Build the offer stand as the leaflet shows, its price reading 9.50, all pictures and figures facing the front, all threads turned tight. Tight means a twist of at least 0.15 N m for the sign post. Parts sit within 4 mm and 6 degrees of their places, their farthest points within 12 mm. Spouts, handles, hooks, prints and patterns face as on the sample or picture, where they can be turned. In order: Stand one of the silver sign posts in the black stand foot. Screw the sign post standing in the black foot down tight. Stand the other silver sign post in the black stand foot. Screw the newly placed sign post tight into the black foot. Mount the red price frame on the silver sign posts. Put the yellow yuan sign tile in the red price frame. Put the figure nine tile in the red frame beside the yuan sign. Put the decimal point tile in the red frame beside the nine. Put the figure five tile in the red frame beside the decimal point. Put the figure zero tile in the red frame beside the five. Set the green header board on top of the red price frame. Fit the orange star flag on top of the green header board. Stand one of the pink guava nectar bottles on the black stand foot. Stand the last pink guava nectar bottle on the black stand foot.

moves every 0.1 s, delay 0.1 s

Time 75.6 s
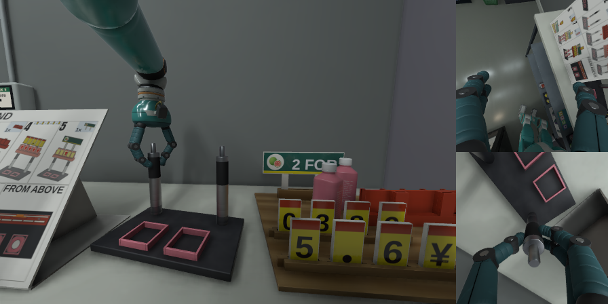C506 R454517351500600500414500449018t500482645i512517646m488518646e476464280 L394464224464587535545483588126t500575645i512426647m488426647e407447137 E454506

R500500499500558500500
R500500499500558499500e500500499
R500500499499557500500
R500500499500553500500
R500499499500534500500
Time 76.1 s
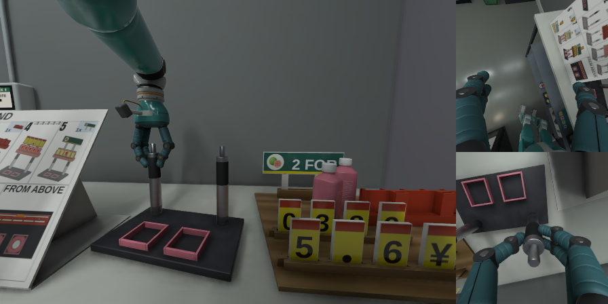C506 R454517351500600500409500542018t500482645i512517646m488518646e476465280 L394464224464587535545483588126t500575645i512426647m488426647e408447137 E454506

R500499500500512500500
hold
hold
R500500500500499500500t500512496i500491497m500490497
R500500500500498500500t500504499i500497499m500496499
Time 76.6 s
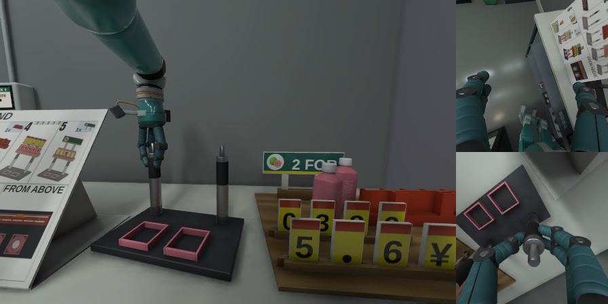C506 R454517351500600500426500568018t500482645i512517646m488518646e476465280 L394464224464587535545483588126t500575645i512426647m488426647e407447137 E454506

R501500500500498500500t500499500i500501500m500501500
R501500500500494500500t500498500i500502500m500502500
R500501500500477500500t500497500i500503500m500503500
R500501500500459500500t500496500i500503500m500504500
R500500500500450501500i500503500
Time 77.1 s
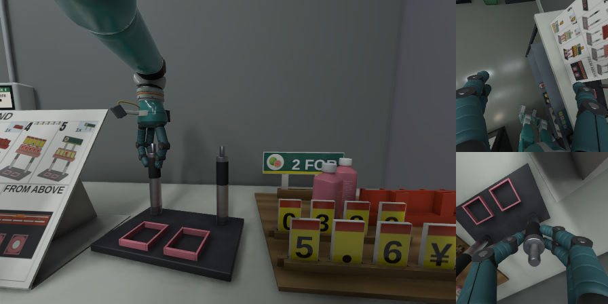C506 R454517351500600500416500554024t500480646i512520646m488520647e476465280 L394464224464587535545483588126t500575645i512426647m488426647e408447137 E454506

R500499501500446501500t500497500i500501500e501494501
R500500501500446500500i500501500
R500500500500445500500
R500501500500445500500i500501500
R500499501500445500500
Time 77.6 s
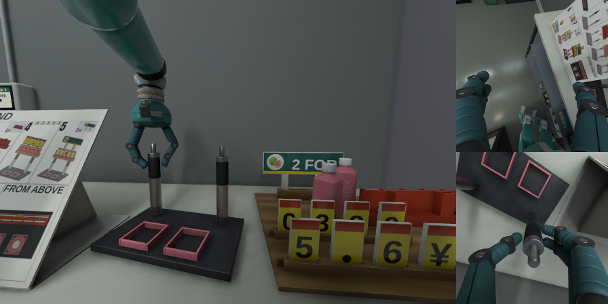C506 R454517351500600500409500459030t500476646i512523646m488524647e476464280 L394464224464587535545483588126t500575645i512426647m488426647e407447137 E454506

R499499501500445500500e501495501
R499500501500444501500
R499500500500445501500
R500499500501445500500
R499500500501444500500
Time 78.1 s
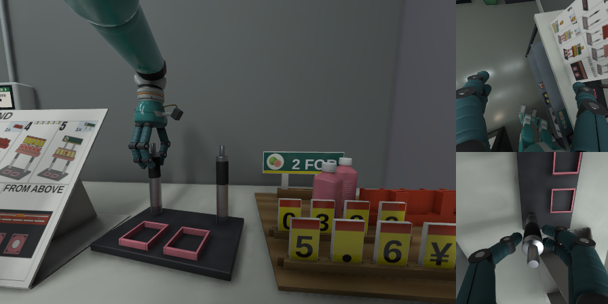C506 R454517352500600499488499401031t500476646i512523647m488524647e476462281 L394464224464587535545483588126t500575645i512426647m488426647e407447137 E454506

R499501499500444500500e501495501
R500500500500446500500 L500500500
R500499500500445501500
R500501499500445500500
R500500499500445500500
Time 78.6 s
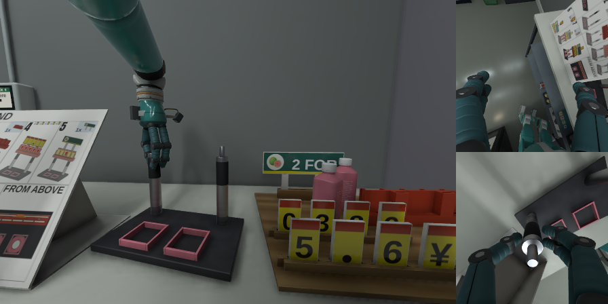C506 R453517351500600500580500440031t500476646i512523647m488524647e477460281 L394464224464587535545483588126t500575645i512426647m488426647e407447137 E454506

R499500499500445500500
R499499499500445501500e502493500
R500500499500445501500
R501500500500445500500
R501501500500445500500
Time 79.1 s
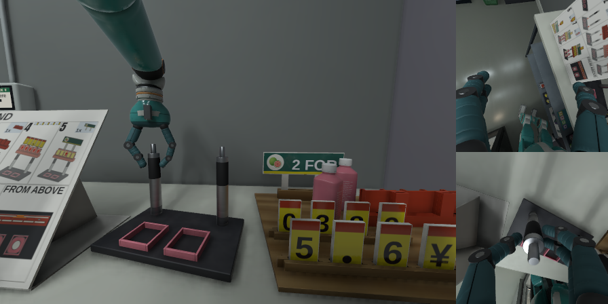C506 R453517351500600500592500538031t500476646i512523647m488524647e477458281 L394464224464586535545483588126t500575645i512426647m488426647e408447137 E454506

R500499500500445501500
R501499499500446501500e501492499
R501500500501449500500
R500501500500468500500
R499499500500489500500
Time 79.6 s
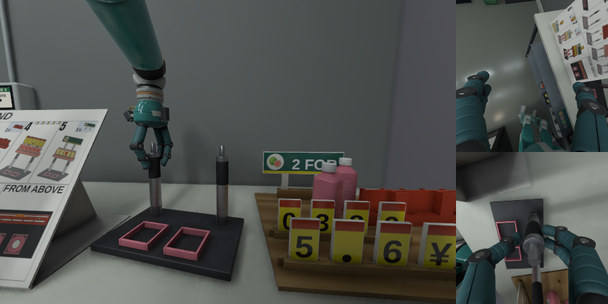C506 R454517351500600500516500599031t500476646i512523647m488524647e477455281 L394464224464587535545483588126t500575645i512426647m488426647e407447137 E454506

hold
R500500500500500500500
R500500500
Rt500505500i500496500m500495500
R500500500500501500500t500506500i500495500
R500500500500502500500m500495500
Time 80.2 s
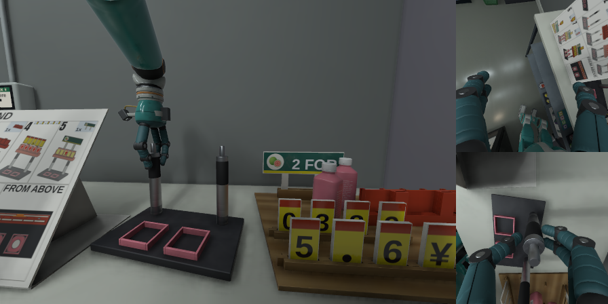C506 R453517351500600500506500600027t500478646i512522647m488522647e478455281 L394464224464587535545483588126t500575645i512426647m488426647e407447137 E454506

R500500500500502500500t500506500i500495500m500494500
R500500500500502500500t500502500i500499500m500499500
R500500500500503500500t500508497i500495498m500494498
R500501500500503500500t500514494i500490496m500490496
R500501500500502500500t500518492i500486495m500486495
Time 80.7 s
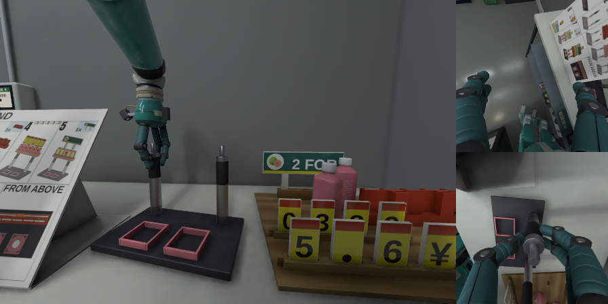C506 R453517351500600500511500599020t500482646i512519647m488519647e478455281 L394464224464587535545483588126t500575645i512426647m488426647e407447137 E454506

R500500500500506500500m500487495
R500500500500524500500m500486495
R500500500500543500500
R500500500500552499500
R500500501500555499500
